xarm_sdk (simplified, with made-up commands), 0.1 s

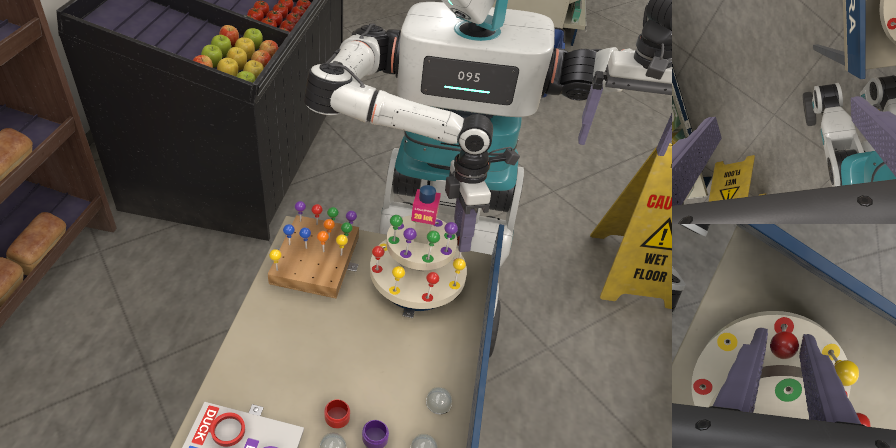R 398 46 90, 8 4 -100, 93 36 9, 33. L 340 300 353, 0 0 -100, 0 -100 0, 128. Base. Camera 1386 25 1027, -71 -19 -68, -25 97 0
right.set_servo_cartesian([397.8, 46.2, 90.0, 174.6, -0.7, 111.1])
right.set_gripper_position(217)
left.set_servo_cartesian([340.0, 299.6, 353.1, 180.0, 0.0, 0.1])
left.set_gripper_position(850)
base.move(0.0, 0.0, 0.0)

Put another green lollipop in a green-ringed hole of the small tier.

right.set_servo_cartesian([397.9, 46.2, 93.1, 174.6, -0.7, 111.1])
right.set_gripper_position(263)
base.move(0.0, 0.1, 0.0)
